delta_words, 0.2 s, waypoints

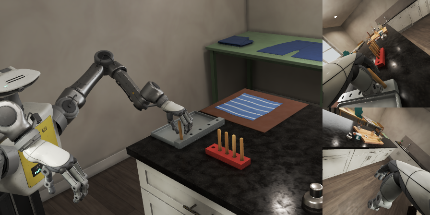R -299 545 785, 0 100 0, 94 0 -35, 71, tips 11 7 134, 25 95 136, 6 95 135, -11 96 131. L 5 800 1536, 20 97 -13, -83 24 51, 33, tips 15 -27 134, 25 -76 136, 6 -75 135, -11 -76 131. Base. Camera 1791, -4 40 91, 99 11 0

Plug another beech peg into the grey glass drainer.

R left 4 up 1 near 1 tipaway 0 close 1t500500500i500500500m500500500r500500500 L right 4 up 88 near 6 ccw 12 close 8t500497500i500504500m500504500r500504500 B500500499
